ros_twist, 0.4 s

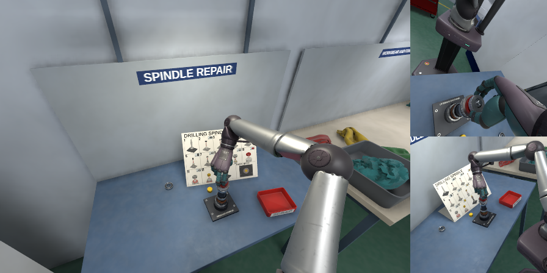R 499 120 208, 0 0 -100, -94 35 0, 34, tips 15 22 124, 24 71 126, 6 72 125, -10 43 56, -22 42 51. Base. Camera 30 161 765, 81 7 -58, 8 -100 0

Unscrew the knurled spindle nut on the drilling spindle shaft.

twist: {linear: {x: 0.000, y: 0.001, z: 0.000}, angular: {x: 0.00, y: 0.00, z: -0.06}}
gripper: {position: 0.051}
thumb: {thumb_x: 0.001, thumb_y: -0.042, thumb_z: 0.003}
index: {index_x: -0.001, index_y: 0.036, index_z: 0.003}
middle: {middle_x: 0.000, middle_y: 0.036, middle_z: 0.003}
ring: {ring_x: 0.001, ring_y: -0.001, ring_z: 0.006}
little: {little_x: 0.002, little_y: -0.005, little_z: 0.005}
cmd_vel: {linear: {x: 0.000, y: 0.000}, angular: {z: 0.000}}
